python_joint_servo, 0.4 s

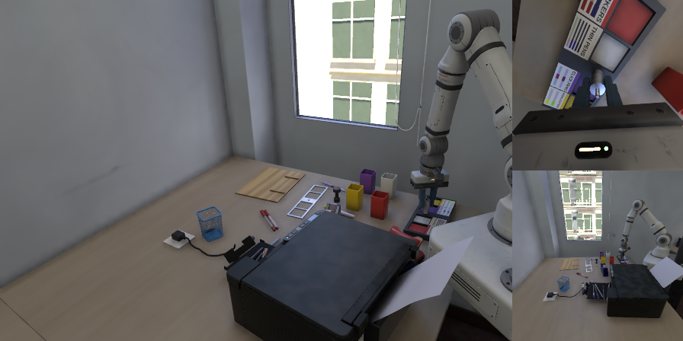R joints 4 39 131 0 10 -167, 446 -25 63, 1 0 -100, 28 96 0, 23. Torso joints 536. Base. Camera -523 786 785, 88 -20 -43, -26 -96 -9
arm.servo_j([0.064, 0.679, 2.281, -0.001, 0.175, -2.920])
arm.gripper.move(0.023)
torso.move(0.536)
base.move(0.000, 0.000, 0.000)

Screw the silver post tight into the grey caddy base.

arm.servo_j([0.064, 0.680, 2.284, 0.016, 0.169, -2.053])
arm.gripper.move(0.018)
